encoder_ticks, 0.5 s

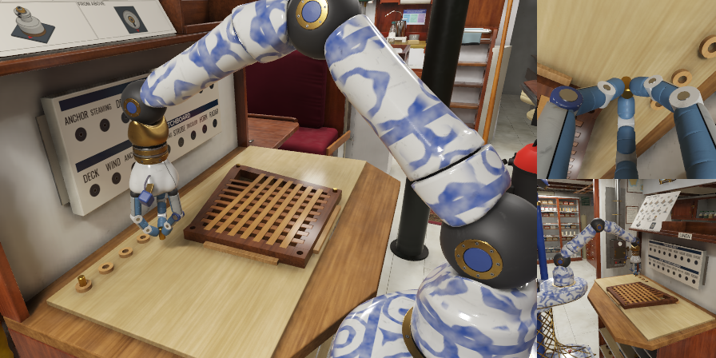R joints 21 41 23 82 -17 59 5, 605 -54 86, 4 0 -100, 100 1 4, 7, tips 0 -11 146, 11 6 146, -10 5 146. Torso joints 549. Base. Camera 150 437 487, 37 -83 -43, -92 -40 -2
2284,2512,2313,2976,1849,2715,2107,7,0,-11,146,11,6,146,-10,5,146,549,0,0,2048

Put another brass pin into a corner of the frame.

2369,2535,2296,2958,1857,2722,2005,0,0,-3,142,1,0,140,0,0,141,549,0,0,2048
